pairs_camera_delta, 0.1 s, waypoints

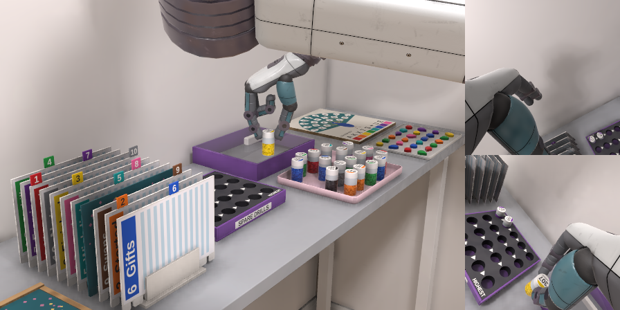R 74 -51 1348, 0 94 33, -99 -6 16, 10, tips 21 36 153, 24 76 155, 9 55 80. L -91 -352 1009, 0 94 33, 82 19 -54, 119, tips 22 14 152, 30 -130 154, 6 -130 154. Camera 1325, 0 -94 -33

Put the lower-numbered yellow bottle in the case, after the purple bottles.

R: position x=-93 y=+13 z=-40 rotation rx=-0.2 ry=+1.9 rz=+0.7 grip=-10 thumb thumb_x=+2 thumb_y=+15 thumb_z=-5 index index_x=+2 index_y=-15 index_z=-5 middle middle_x=+0 middle_y=+0 middle_z=+0 | L: position x=+0 y=+0 z=+0
